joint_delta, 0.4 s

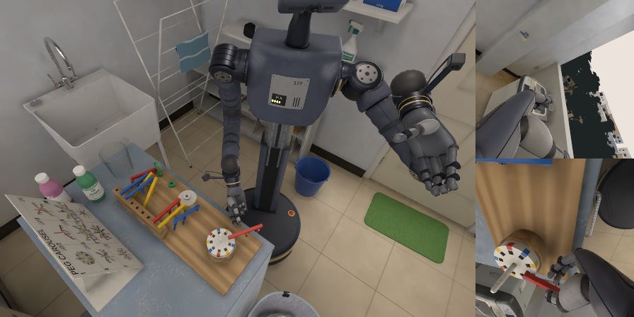R joints -25 1 -11 117 12 -48 157, 421 -100 97, 88 46 -12, -10 -7 -99, 17, tips 14 31 124, 24 62 125, 7 63 125, -10 42 59, -22 41 53. L joints 57 41 -12 139 28 -103 145, 516 246 656, 85 -52 4, -50 -80 33, 96, tips 15 12 123, 21 -106 124, 4 -106 125, -13 -107 122, -28 -104 102. Torso joints 917. Base. Camera 877 -25 1003, -64 -12 -76, -21 98 2

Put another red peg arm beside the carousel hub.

R514493462603348305490499t501500500i499500500m499500500r500499505l500499504 B500500500
